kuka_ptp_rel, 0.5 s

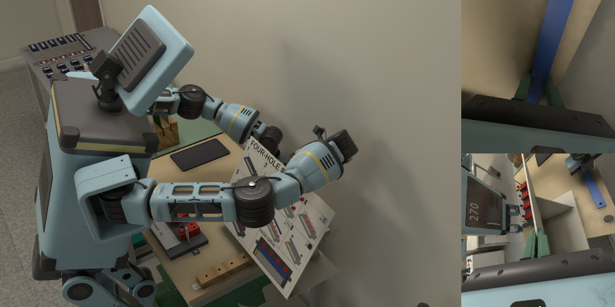R joints 115 33 -93 59 139 -104 122, 527 -194 307, -50 53 -68, 85 16 -50, 3. L joints 97 8 -103 50 89 -71 -31, 595 90 15, -1 0 -100, 97 26 -1, 30. Torso joints 457. Base. Camera 8 -1278 1280, 25 76 -60, 94 -34 -4

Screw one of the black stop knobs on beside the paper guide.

R: PTP_REL {A1 -0.07, A2 0.05, A3 -0.02, A4 0.06, A5 0.00, A6 0.03, A7 -0.02}
R: GRIP(0.0)
L: PTP_REL {A1 9.34, A2 4.39, A3 1.88, A4 10.45, A5 3.57, A6 -7.44, A7 4.52}
L: GRIP(0.0)
